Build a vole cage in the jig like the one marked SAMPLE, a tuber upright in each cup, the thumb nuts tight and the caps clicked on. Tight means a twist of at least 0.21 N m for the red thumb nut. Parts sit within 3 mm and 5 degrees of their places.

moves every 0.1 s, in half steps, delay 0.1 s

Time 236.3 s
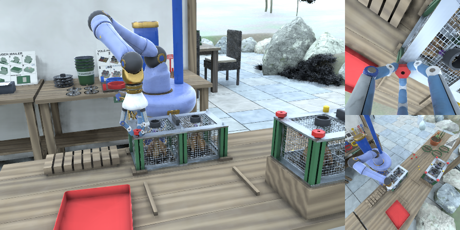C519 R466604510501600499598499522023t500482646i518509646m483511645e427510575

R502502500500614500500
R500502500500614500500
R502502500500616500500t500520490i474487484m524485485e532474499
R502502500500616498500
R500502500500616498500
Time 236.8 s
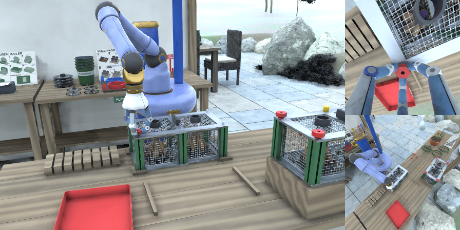C519 R466605511500600499569499428023t500482646i517509645m483510645e435502575

R500502498500614500500
R500502498500614500500e534480497
R500502498500614500500
R500502498500616500500
R500500498500616500500e534484497
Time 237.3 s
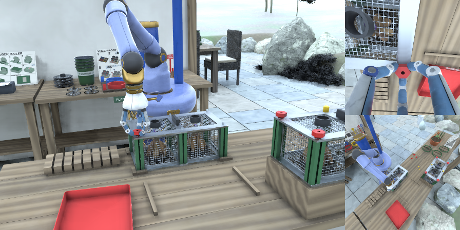C519 R466605511501600499473500404023t500482646i517510645m482510645e444496575

R500500500500614500500
R500500500500612500500t500519490i475487485m524486485
R500500500500612502500
R500500500500614500500e532492497
R500500500500614500500
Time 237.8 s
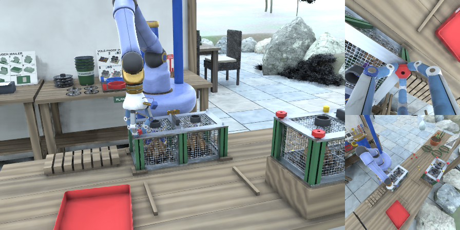C519 R466605510501600499403501474023t500482646i517510646m483511645e454492574

R500500500500612500500
R500500500502612502500
R500500500502612500500e530496495
R500500500500612500500
R500500502500612500500
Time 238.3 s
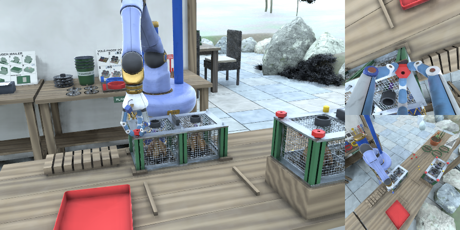C519 R466605510501600500428501569023t500482646i517510646m483511645e462490573

R502500502502600502500e550496495
R502500502502588500500e564498492
R502500502502576500500t500513494i483492491m515490492e583504490
R502500502500562500500t500503499i495498499m504497499e591510489
R504498500500544502500t500499500i500501500m500501500e580512492
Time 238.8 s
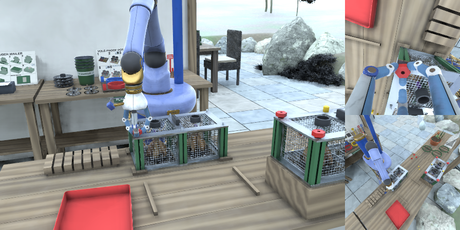C519 R466605510501600499507500600023t500481646i518509646m483510645e476490572

R504498500500522502500t500499500i501501500m499501500
Rt500499499i500501499m498501499
R500500502500500500500t500498499i500502499m497501499
Rt500492500i504504500m493503501
Rt500489500i507507500m492504501
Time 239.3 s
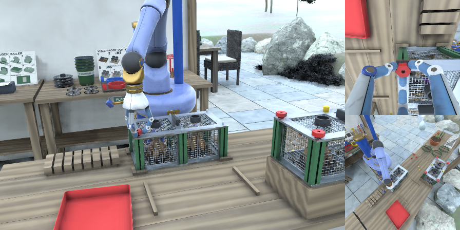C519 R466605510501600499527501596029t500478646i521510646m481512645e486491571

R500500500t500491501i507505500
Ri504503500
R500498500500494500500e508502497
R498494500502480500500m499500500e514502499
R498490500502456502500
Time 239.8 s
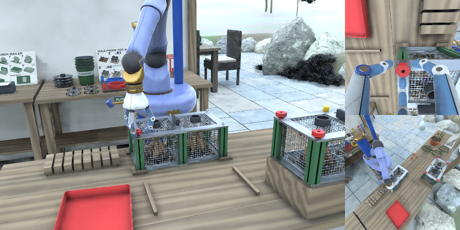C519 R466605510501600499526501597047t500468647i528516646m473516646e487491571

R498494500500424502500
R498498500500400500500
R500500500500388500500
R500500500500386500500
R500498500500388498500
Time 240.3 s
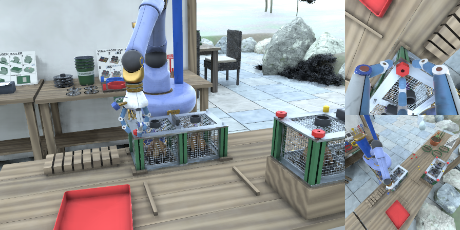C519 R466604510500600500456500590048t500468647i528516646m473516646e484490572

R500498500502386498500
R500500500500386500500
R500500500500386500500
R500500502500388498500
R498500500502388498500
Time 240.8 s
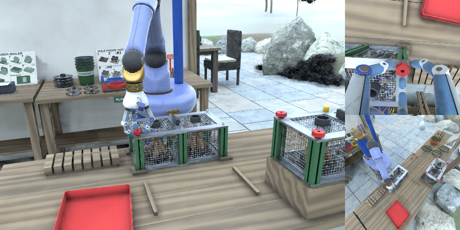C519 R466603510499600500400499509048t500468647i528516646m473516646e476489573

R498500500502386500500
R500500500500386500500e464502503
R500498502500388498500
R500498500502386498500
R500500500502386500500
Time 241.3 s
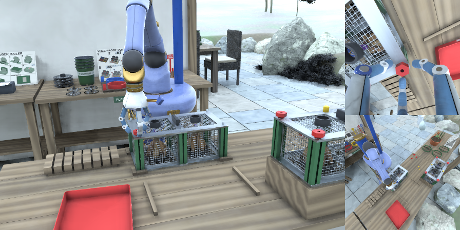C519 R466603510500600500441500419048t500468647i528516646m473516646e468489574

R500502500500386500500
R500500500500388498500
R500498500502388498500
R500500500502388500500
R500500500500386500500e462510502
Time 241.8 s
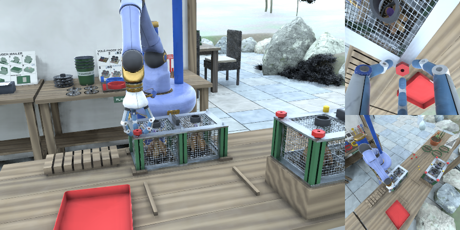C519 R466603510500600500539500408048t500468647i528516646m473516646e460490574

R500500500500386498500
R500500500502386498500
R500502500502386500500
R500504500500394500500t500504500i498498500m503498500
R500502500500414500500t500510500i493496500m508496500
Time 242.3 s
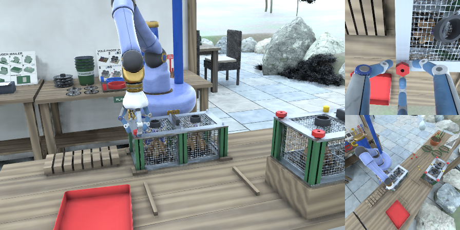C519 R466603510500600500599500488048t500468647i528516646m473516646e451493575

R500502502500440500500t500512500i491494500m510494500
R500502500500470500500t500507500i490495500m509495500
R500502500500498500500t500505500i496498500m504497500
R500500500500522500500t500500499i496498500m500499500
R500500500500544500500t500507497i492496496m508495496
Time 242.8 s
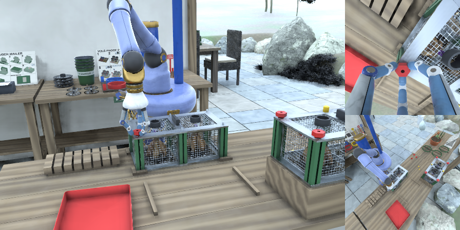C519 R466604510500600500595500532027t500479647i519511647m482511647e447495575

R500500500500576500500t500516492i481490489m519489489
R500500500500602500500t500523488i473485482m527484481
R500498500498614500500m527484482e528488499
R500498500498614502500
R500498500500614502500t500522488i473486482m527484482
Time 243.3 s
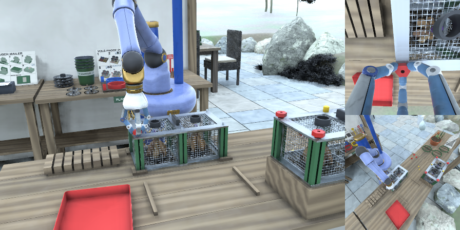C519 R466604510500600500592500462023t500481646i518509645m484510645e453493574

R500498500500616500500m526483482
R500498500498616500500
R502498500498614500500
R502498500500612502500
R500498500500614502500
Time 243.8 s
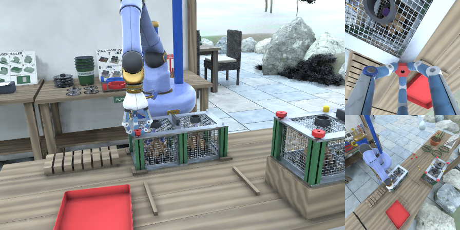C519 R466604511500600500513500401023t500481646i517510645m483510645e462490574

R500498500500616500500
R500498500498616500500
R500498500498614502500
R500498500500614502500e526500498
R500498498500614500500
